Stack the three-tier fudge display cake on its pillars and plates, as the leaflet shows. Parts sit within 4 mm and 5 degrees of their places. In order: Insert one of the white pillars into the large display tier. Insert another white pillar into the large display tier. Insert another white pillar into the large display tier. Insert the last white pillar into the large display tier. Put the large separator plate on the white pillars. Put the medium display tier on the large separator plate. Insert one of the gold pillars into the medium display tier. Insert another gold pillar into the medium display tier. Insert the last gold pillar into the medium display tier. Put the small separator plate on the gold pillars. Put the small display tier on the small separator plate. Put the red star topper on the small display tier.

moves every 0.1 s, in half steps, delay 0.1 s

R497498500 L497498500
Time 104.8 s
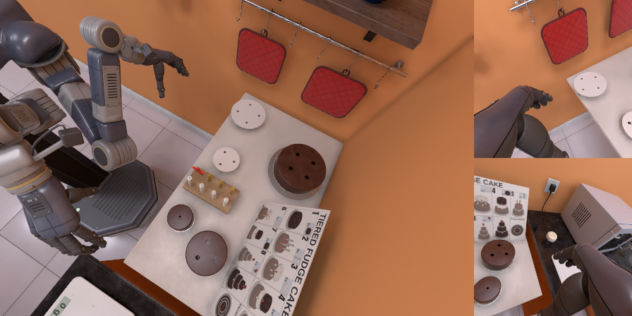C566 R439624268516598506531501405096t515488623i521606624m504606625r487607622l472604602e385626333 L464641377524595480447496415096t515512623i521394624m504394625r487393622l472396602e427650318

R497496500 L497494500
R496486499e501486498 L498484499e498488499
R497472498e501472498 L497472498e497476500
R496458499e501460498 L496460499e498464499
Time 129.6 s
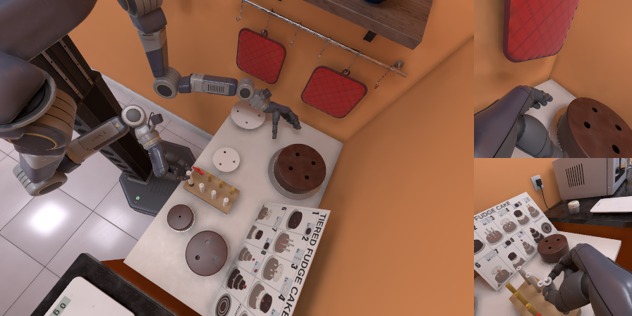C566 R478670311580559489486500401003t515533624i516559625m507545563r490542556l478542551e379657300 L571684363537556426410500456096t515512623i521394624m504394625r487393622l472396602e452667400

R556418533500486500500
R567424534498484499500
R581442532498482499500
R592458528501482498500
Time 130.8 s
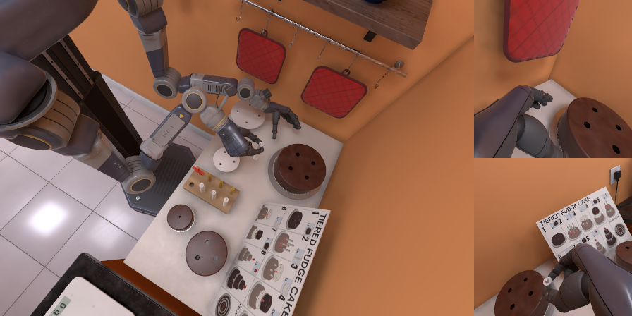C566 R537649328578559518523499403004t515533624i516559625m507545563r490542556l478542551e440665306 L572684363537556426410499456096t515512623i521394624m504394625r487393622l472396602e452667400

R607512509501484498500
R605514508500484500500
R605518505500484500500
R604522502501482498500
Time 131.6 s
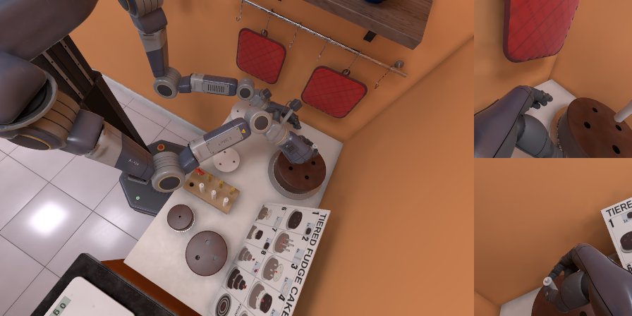C566 R584657331572559536545500411004t515533624i516559625m507545563r490542556l478542551e466651304 L572684363537556426410499456096t515512623i521394624m504394625r487393622l472396602e452667400

R569536503501488498500
R536538503
R510528500502498501500
R500512500
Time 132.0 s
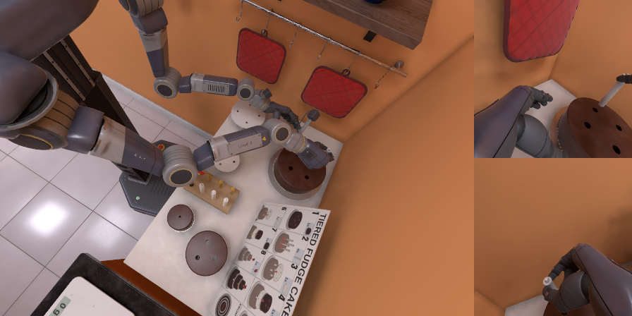C566 R598663331569559541551500414004t516533624i516559625m507545563r490543556l478542551e475642306 L572684363536556426410499456096t515512623i521394624m504394625r487393622l472396602e451667400

hold
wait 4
R496498499
hold
hold
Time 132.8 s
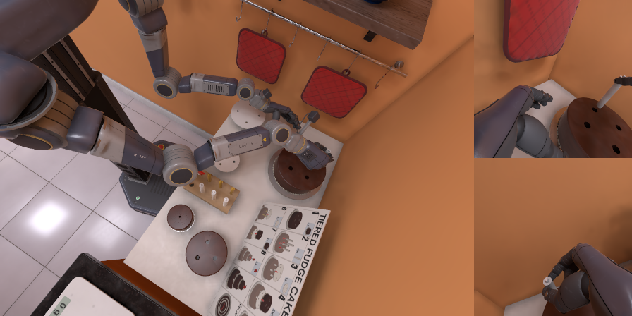C566 R598664332569559542552500414004t516533624i516559625m507545563r490543556l478542551e475642306 L572684363536556426410499456096t515512623i521394624m504394625r487393622l472396602e451667400

hold
R497504500503500502500
R497510500508500506500
R497512500
R497512500503500502500
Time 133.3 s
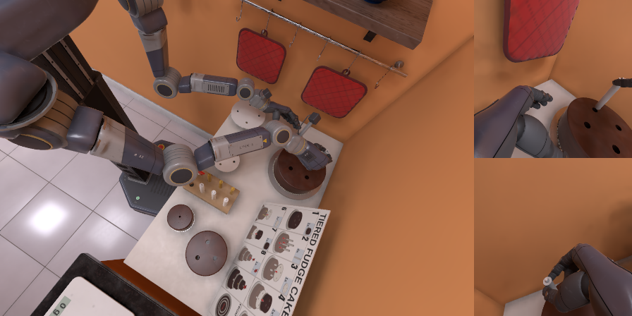C566 R597666332567560544551504414004t516533624i516559625m507545563r490543556l478542551e475642306 L572684363536556426410499456096t515512623i521394624m504394625r487393622l472396602e451667400

R497512500
R497510500
R496508499
hold
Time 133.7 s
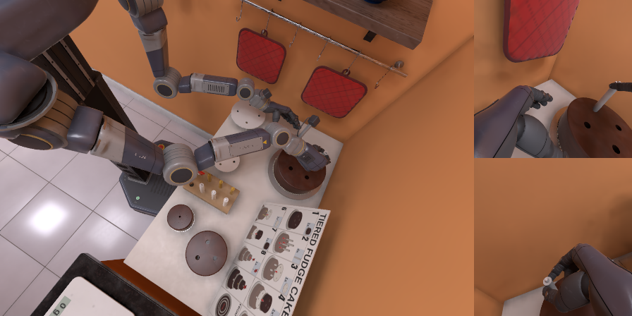C566 R597669332567560544551506414004t516533624i516559625m507545563r490543556l478542551e475642307 L572684363536556426410499456096t515512623i521394624m504394625r487393622l472396602e451667400

hold
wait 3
R498496499
hold
hold
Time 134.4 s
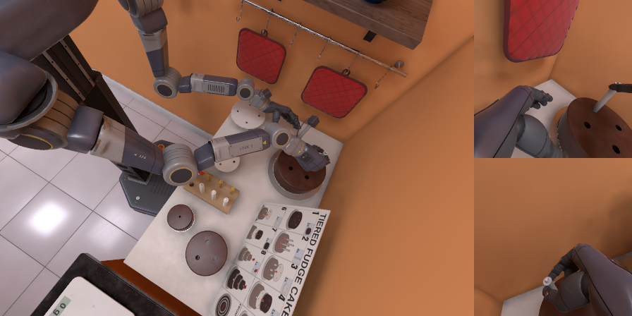C566 R597669332567560544551505414004t515533624i516559625m507545563r490543556l478542551e475642307 L572684363536556426410499456096t515512623i521394624m504394625r487393622l472396602e451667400

hold
R496518499
R494542501
R495556504
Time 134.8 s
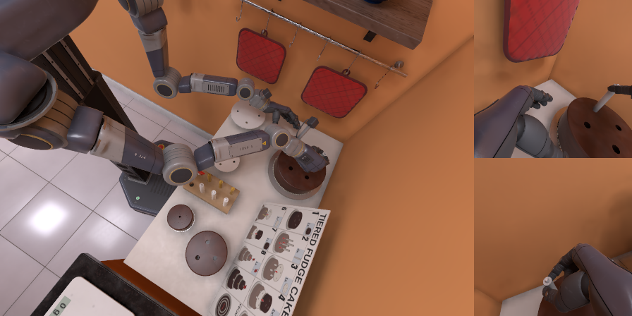C566 R597672331567560544551506414004t515533624i516559625m507545563r490543556l478542551e475642307 L572684363536556426410499456096t515512623i521394624m504394625r487393622l472396602e451667400

R496556502t502509498i501492498
R496546502t500503499i500497499
R497532500t500499500i500501500
R497514500t500498500i500502500
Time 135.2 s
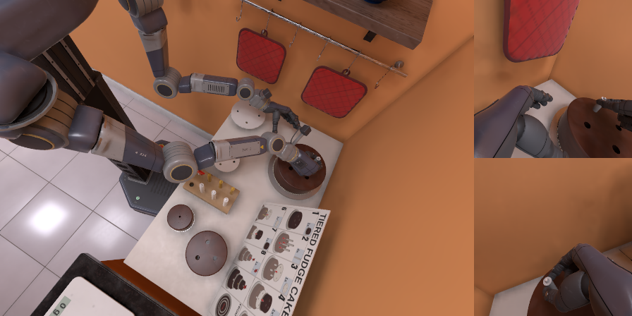C566 R597683332567560544551505414005t515532624i516559625m507545563r490543556l478542551e475643309 L572684363536556426410499456096t515512623i521394624m504394625r487393622l472396602e451667400

Rt501497500i500503500
Rt501496500i500504500
Rt500495500i499506500m500499505r500498503l500498504
Ri499506500m500499504r500499503l500499503
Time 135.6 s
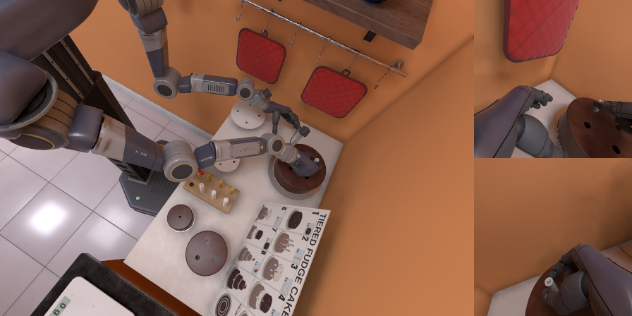C566 R597684332567560544551505414010t516528624i516563625m507545563r490543556l478542551e475643309 L572684363536556426410499456096t515512623i521394624m504394625r487393622l472396602e451667400

Rm500497505r500498506l501498506
R497494498t500499500m500500506l501500503
R494476495t500499500m500501504l500500503
R482458491t500501500m499501505r500499504l500499503
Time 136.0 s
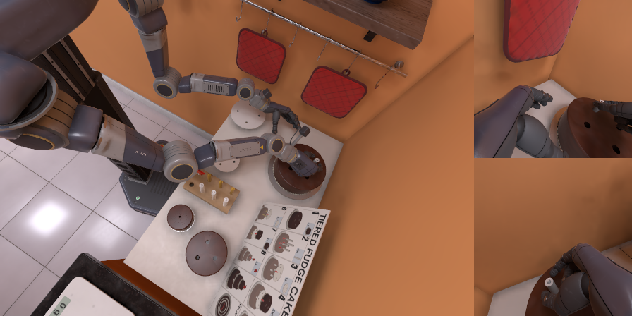C566 R597684332567560544551505414015t515526624i515569625m507543570r490541562l478540557e475643309 L572684363536556426410499456096t515512623i521394624m504394625r487393622l472396602e451667400

R458454483498504499500t500500501i500499500m499500502r500499503
R430462476498508499500m500500502r500500502l501499502e446550468
R408476475498514499500m500500501r500500501e432556473
R399488477500518500500t500500499
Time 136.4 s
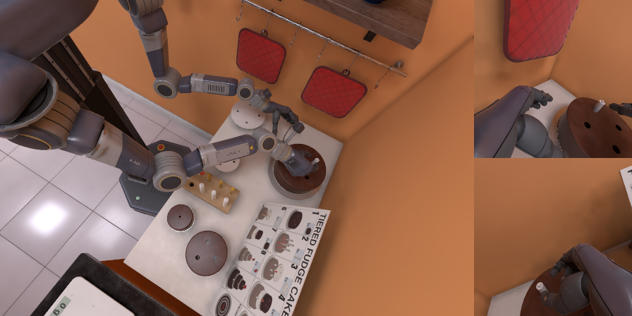C566 R586675328569560541548505412015t515526625i515568625m506543573r490540565l478539559e467650304 L572684363536556426410499456096t515512623i521394624m504394625r487393622l472396602e451667400

R395492479498518499500t500500499m500500501
R396492478498518499500
R396494478498520499500
R396494478498520499500
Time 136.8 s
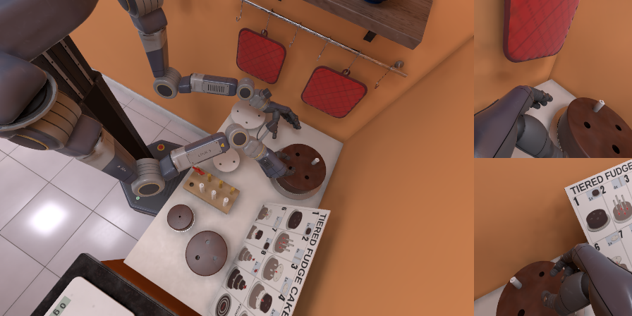C566 R564673323574560530535504407015t515526624i515568625m506543574r490540566l479539560e449661303 L571684363536556426410499456096t515512623i521394624m504394625r487393622l472396602e452667400

R395496479498520499500
R396498480498520499500
R396500480498518499500
R396502480498518499500
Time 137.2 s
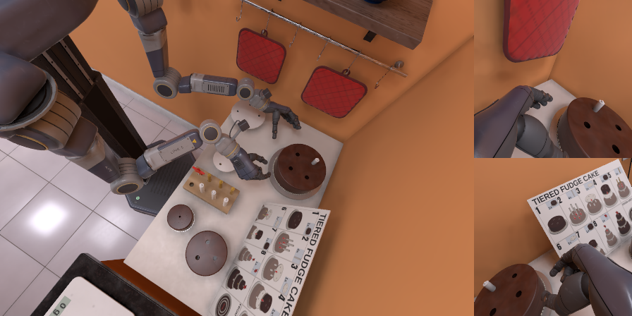C566 R542672318578560519521503402015t515526624i515568625m506543574r490540566l479539560e431667305 L571684363536556426410499456096t515512623i521394624m504394625r487393622l472396602e452667400

R396506480498520499500
R395508482498520499500
R396508480498518499500
R396510480498518499500
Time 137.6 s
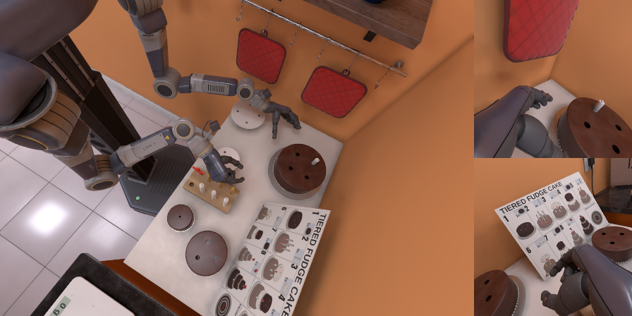C566 R519673313580560507507502400015t515526624i515568625m506543574r490540566l479539560e411668307 L571684363536556426410499456096t515512623i521394624m504394625r487393622l472396602e452667400

R396512480498520499500
R398512482498520499500e406468511
R401512481498518499500e410462509
R408510482498516499500
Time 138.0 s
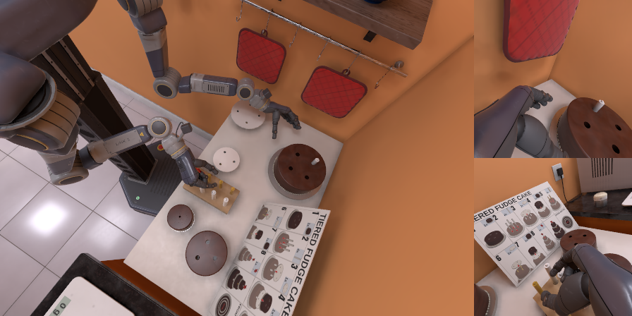C566 R497675308580559495493501400015t515526624i515568625m506543574r490540566l479539560e390663309 L571684363536556426410499456096t515512623i521394624m504394625r487393622l472396602e452667400

R428508485498512499500
R452506490497510500500
R475502496
hold
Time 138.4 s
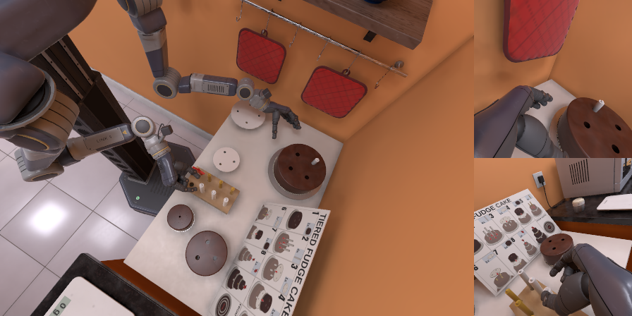C566 R483677305580559487485500401015t515526624i515568625m506543574r490540566l479539560e376656309 L571684363536556426410499456096t515512623i521394624m504394625r487393622l472396602e452667400

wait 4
R499500502
hold
R499500502
hold
hold
R508520499
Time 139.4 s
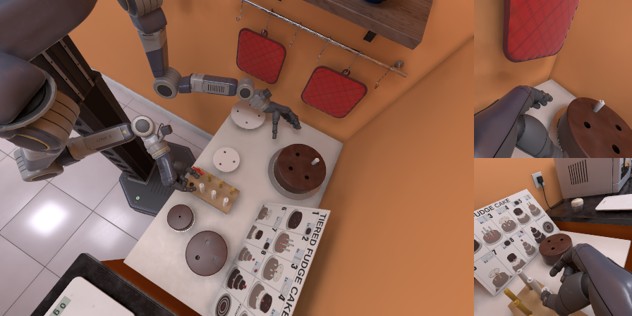C566 R483677305580559487484499401015t515526624i515568625m506543574r490540566l479539560e376655309 L571684363536556426410499456096t515512623i521394624m504394625r487393622l472396602e452667400

R517538498t500503500i500497500
R517540498t500504500i500496500
R514532498i500496500
R506518499t500503500i500496500
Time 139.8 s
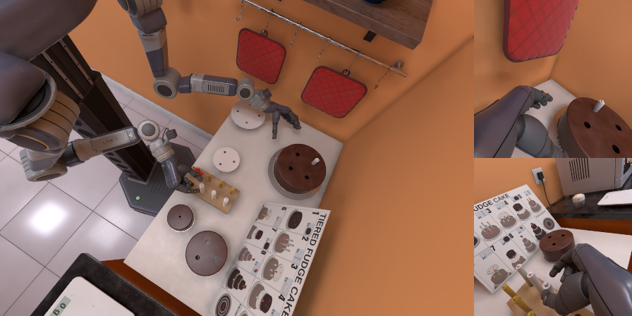C566 R486683305580559487484499401012t515528624i515566625m506543574r490540566l479539560e379657310 L572684363536556426410499456096t515512623i521394624m504394625r487393622l472396602e452667399

Rt499503500i500496500
Ri500495500
Rt500503500i501495500
Rt500503500i500495500
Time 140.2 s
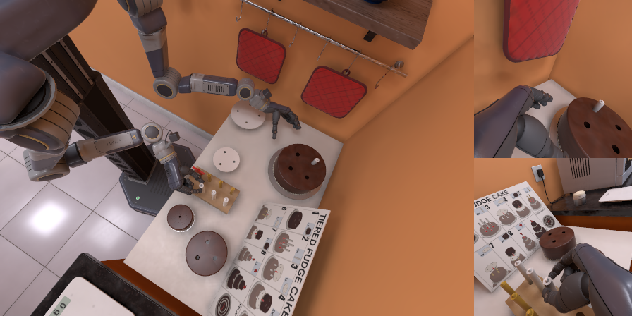C566 R487686304580559487484499401006t515531624i515561625m506543574r490540566l479539560e379657310 L571684363536556426410499456096t515512623i521394624m504394625r487393622l472396602e452667400

Rt500501500i500498500
Rt501506499i501494498m500500499r500501499l500501499
Rt501511497i502490496m500500497r500500497l501500497
R498496499t501513496i502488496
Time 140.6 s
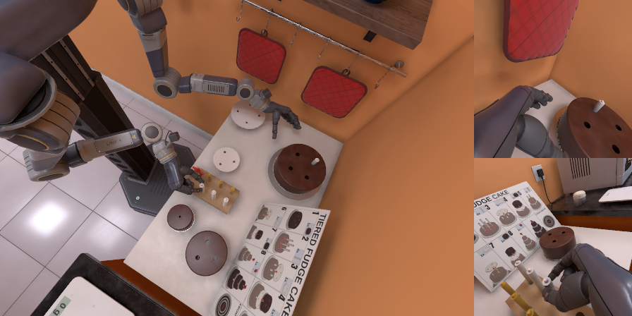C566 R487686304580559487484499401005t515531624i516559626m506543574r490540566l479539560e379657310 L571684363536556426410499456096t515512623i521394624m504394625r487393622l472396602e452667400

R498476499t501514496i502487496m500500497r500500497l501500497
R497452500m500500497r500500497l501500497
R499436502m500500497
R507430501501498498500m500500497r500500497l500500498
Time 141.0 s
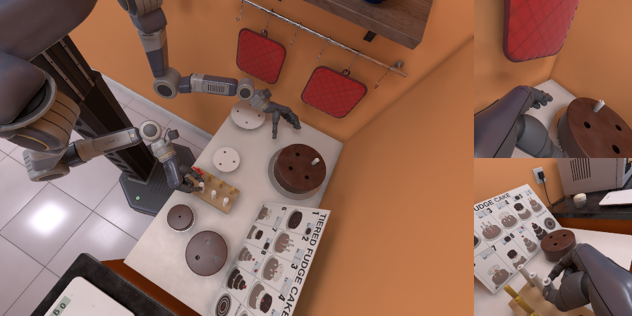C566 R487682304580559487485500401003t515533624i516558626m506544571r490540562l479539556e379657310 L572684363536556426410499456096t515512623i521394624m504394625r487393622l472396602e452667400

R535428504501492498500
R562428505500486500500t502513496m500500497r500501497l500501498
R578428507500482500500
R582430508500480500500
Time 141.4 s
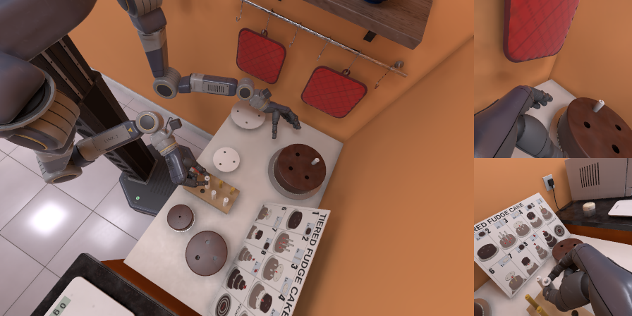C566 R495665305580559492490500400003t515533624i516558626m507544567r490540559l479539553e389662310 L571684363537556426410500456096t515512623i521394624m504394625r487393622l472396602e452667399

R588440510500478500500m500500497r500501499l500501499
R594452509498478499500
R599466509498480499500
R601476510500480500500m500501499r499501499l500501499
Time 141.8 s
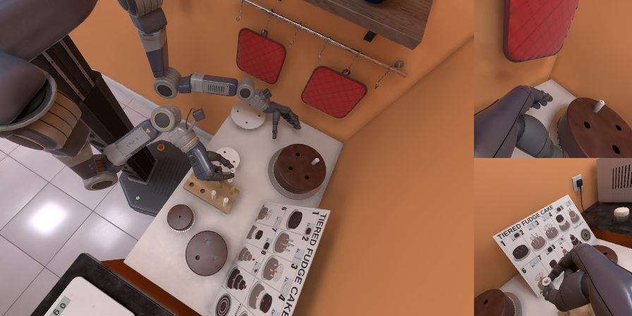C566 R515652308581559505506500400003t515533624i516558626m507544564r490541557l479541552e414668307 L572684363537556426410499456096t515512623i521394624m504394625r487393622l472396602e452667400

R605486511500480500500
R605494511501480498500
R607500509501480498500
R605502511500480500500
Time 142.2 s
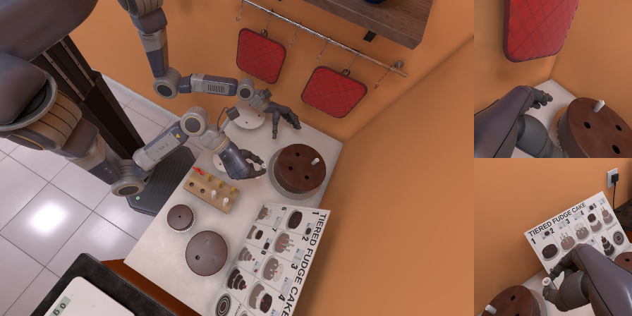C566 R538649310579559517521500402003t515533624i516558626m507545563r490542556l478542551e435666303 L572684363537556426410499456096t515512623i521394624m504394625r487393622l472396602e452667400

R605508511500480500500
R605514511501480498500
R604522510501480498500
R603530511500480500500e561464484
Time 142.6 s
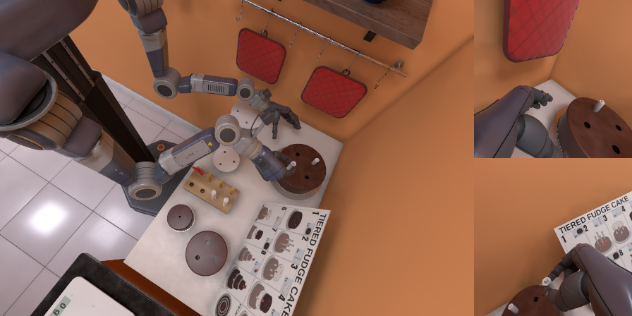C566 R562651313576559528536500407003t515533624i516558626m507545563r490542556l478542551e450661299 L572684363537556426410499456096t515512623i521394624m504394625r487393622l472396602e452667400

R600538512500480500500
R589544509500482500500
R562548508503488500500
R533546503501492498500
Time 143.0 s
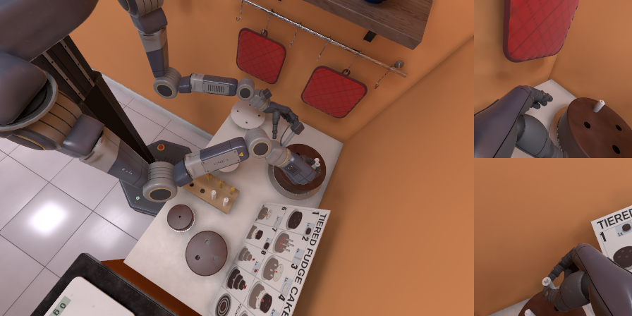C566 R581657316571559538547499412003t515533624i516558626m507545563r490542556l478542551e463652297 L572684363537556426410499456096t515512623i521394624m504394625r487393622l472396602e452667400

R510530503
R499512502500500500500
hold
hold
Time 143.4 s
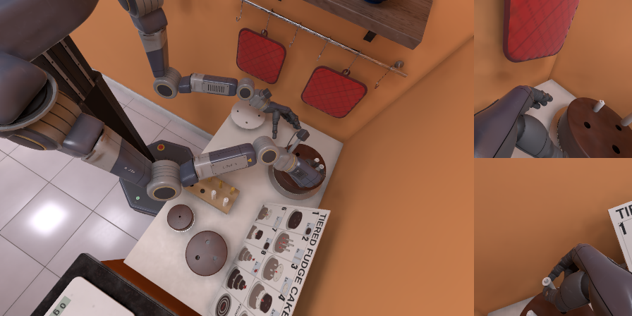C566 R588664316569559542552500414003t515533624i516558626m507545563r490542556l478542551e465651298 L571684363536556426410499456096t515512623i521394624m504394625r487393622l472396602e451667400

R497508500503500502500
R496512502506500502500
R496514502504500501500
R497514500502500501500
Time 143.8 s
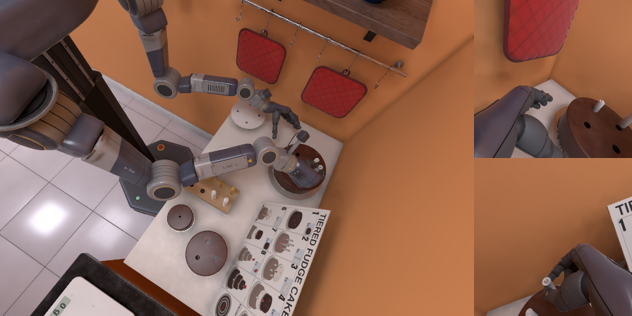C566 R588665316569559542552502414003t515533624i516558626m507545563r490542556l478542551e465651298 L572684363536556426410499456096t515512623i521394624m504394625r487393622l472396602e451667400

R497514500
R497512500
hold
R498500499
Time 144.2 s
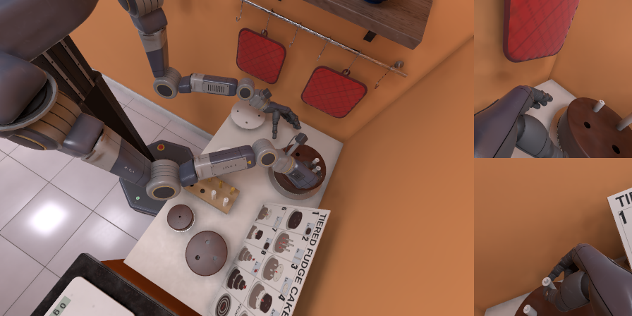C566 R588669317568559543551503414003t515533624i516558626m507545563r490542556l478542551e464652298 L572684363536556426410499456096t515512623i521394624m504394625r487393622l472396602e451667400

hold
hold
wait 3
R496496499
hold
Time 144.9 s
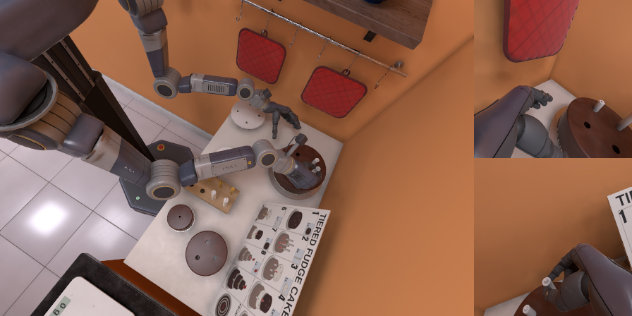C566 R588669317568559543551503414003t515533624i516558626m507545563r490542556l478542551e464652298 L572684363536556426410499456096t515512623i521394624m504394625r487393622l472396602e451667400

hold
hold
R500522500
R500544500
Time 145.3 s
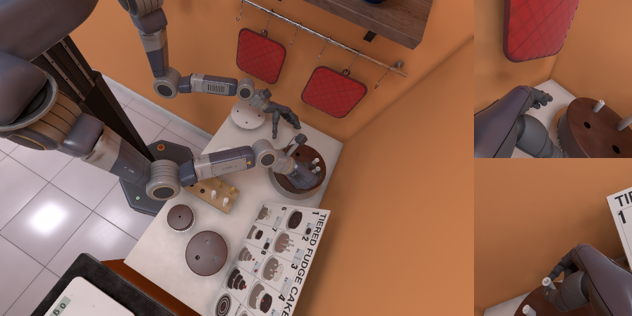C566 R588669316568559543551503414003t515533624i516558626m507545563r490542556l478542551e464652298 L572684363536556426410499456096t515512623i521394624m504394625r487393622l472396602e451667400

R497558500
R497558500t502510497i501491497r500501500
R497548500t501503499i501497499
R497532500t500499500i500501500r500499500
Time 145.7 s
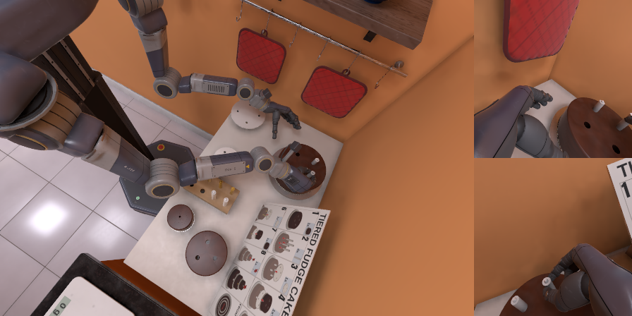C566 R588682316568559543551503414004t515533624i516558626m507545563r490542556l478542551e463653300 L572684363536556426410499456096t515512623i521394624m504394625r487393622l472396602e451667400

R497516500t500498500i500502500r500499500
R497506500t500497500i499503500
Rt500496500i499504500
Rt500493500i499509500m500499505r500500503l500499504
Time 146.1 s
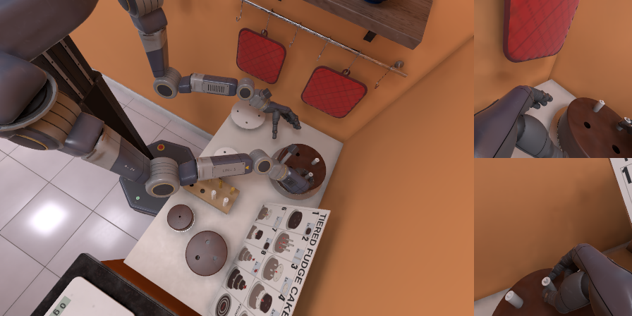C566 R588685316569559543551503414008t515530624i516561626m507545563r490542556l478542551e463653301 L572684363536556426410499456096t515512623i521394624m504394625r487393622l472396602e451667400

Rt500496500m500499504r500499504l500499503
Rm500499507r500499507l501498506
R498496499l500499503
R494482498m500501504r500500504l500500503
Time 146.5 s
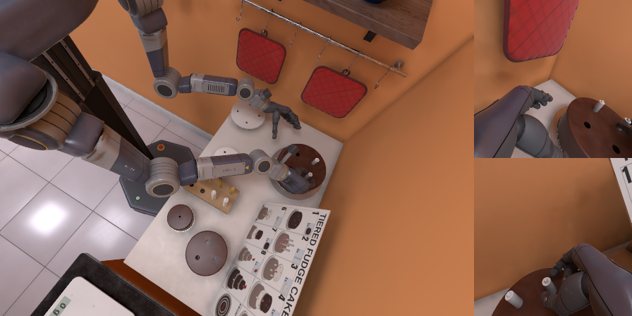C566 R588686316568559543551503414016t515525624i515569626m507543569r490540562l478540556e463653301 L572684363536556426410499456096t515512623i521394624m504394625r487393622l472396602e451667400

R491462495t500501500i500498500m499501503r500500502l500500502e498498486
R473452489500502500500r500500502e483508482
R448448482500506500500m500500502e463524486
R425452482500512500500l501500501e445534496
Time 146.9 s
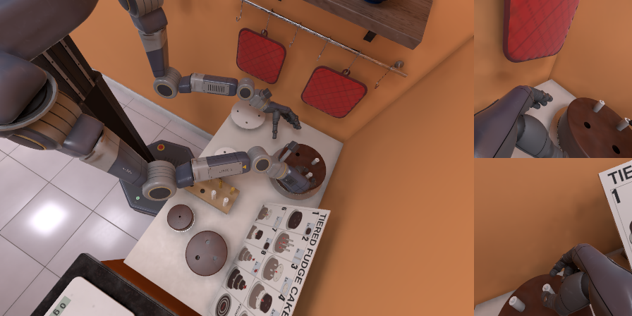C566 R584678315569559542550503414015t515526624i515568626m506544572r490540565l478540558e461654298 L572684363536556426410499456096t515512623i521394624m504394625r487393622l472396602e451667400

R412454483500518500500m500500502
R407458486500520500500
R407460486498520499500
R404464487498522499500
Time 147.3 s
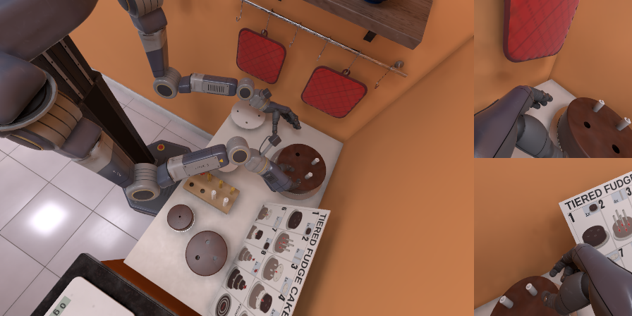C566 R566668311574559533539503408015t515526624i515568626m506544574r490540566l479540559e447662299 L571684363536556426410499456096t515512623i521394624m504394625r487393622l472396602e451667400

R403468485498522499500
R401476487500522500500
R400486486500522500500
R400496486498522499500
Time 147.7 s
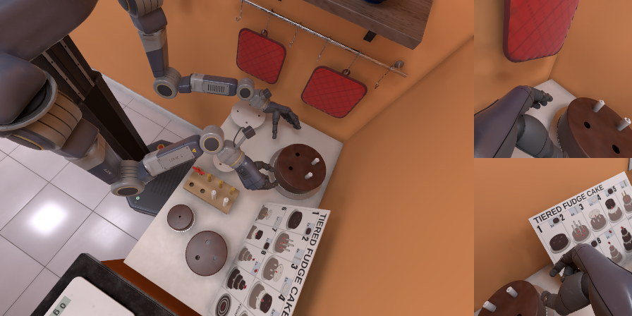C566 R545662307578559520524502403015t515526624i515568626m506544574r490540566l479540559e433666303 L571684363536556426410499456096t515512623i521394624m504394625r487393622l472396602e452667400

R400508486497522500500
R401520487497522500500
R403530488498522499500
R406536488498522499500
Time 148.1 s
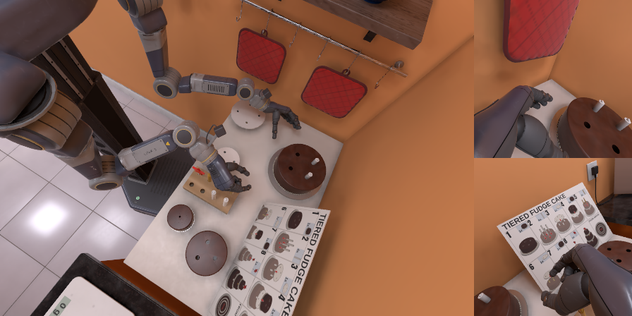C566 R524664304580559507508501400015t515526624i515568626m506544574r490540566l479540559e416668307 L571684363536556426410499456096t515512623i521394624m504394625r487393622l472396602e452667400

R407540486500520500500
R410540489500520500500
R413540488497520500500e417472519
R429532491497516500500
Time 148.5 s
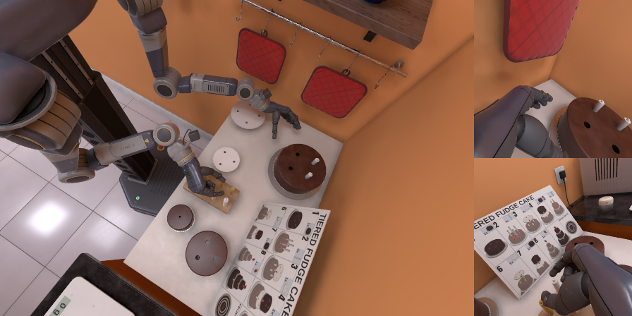C566 R504672300581559494492501400015t515526624i515568626m506544574r490540566l479540559e395664311 L571684363536556426410499456096t515512623i521394624m504394625r487393622l472396602e452667400

R448524492500512500500
R470512497
R488504499500502500500
hold
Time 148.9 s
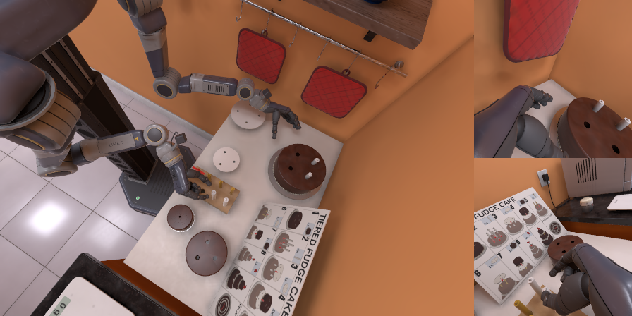C566 R494677299580559488485500401015t515526624i515568626m506544574r490540566l479540559e383660313 L571684363536556426410499456096t515512623i521394624m504394625r487393622l472396602e452667400

hold
R499500502
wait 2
R499502502
hold
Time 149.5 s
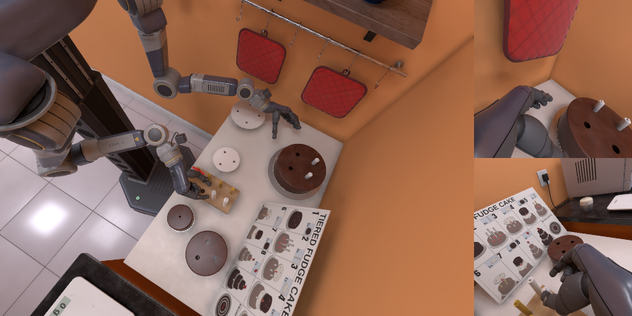C566 R494677299580559488485500401015t515526624i515568626m506544574r490540566l479540559e384660313 L571684363536556426410499456096t515512623i521394624m504394625r487393622l472396602e452667400

hold
R507518501
R517536498t500504500i500494500
R518540496t500505500i500493500
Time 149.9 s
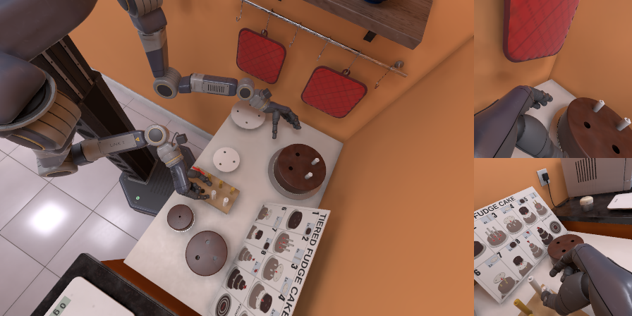C566 R495679299580559488485500401015t515526624i515568626m506544574r490540566l479540559e384660313 L571684363536556426410499456096t515512623i521394624m504394625r487393622l472396602e452667400

R512532497t501505500i501493500
R506518499t500505500i501493500
Rt500504500i501493500
Rt500500499i500495500
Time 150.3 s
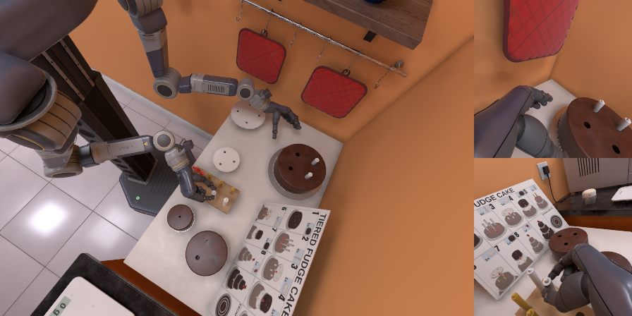C566 R498686298580559488485500401006t515531624i516560626m506544574r490540566l479540559e387661313 L572684363536556426410499456096t515512623i521394624m504394625r487393622l472396602e452667400

Rt500505498i501494497m500499499
Rt501511497i502490496m500500497r500500497l500500498
Rt501515496i502488495
Rm500500497r500500497l501500497
